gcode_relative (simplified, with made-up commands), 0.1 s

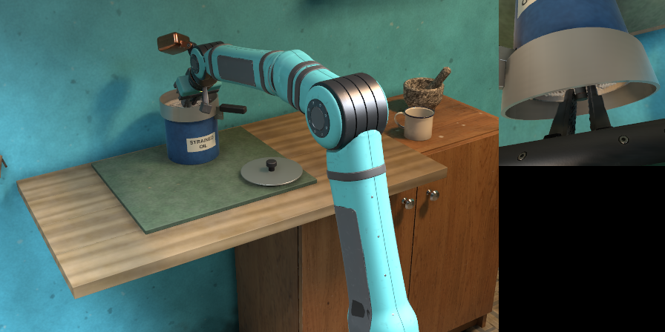R 883 312 171, 67 25 -70, -35 94 0, 16. Base. Camera -861 366 827, 89 -11 -44, -14 -99 -4

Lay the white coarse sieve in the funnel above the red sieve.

G91 G1 X-0.3 Y-0.8 Z0.1 A0.1 B0.0 C0.0 S54.0
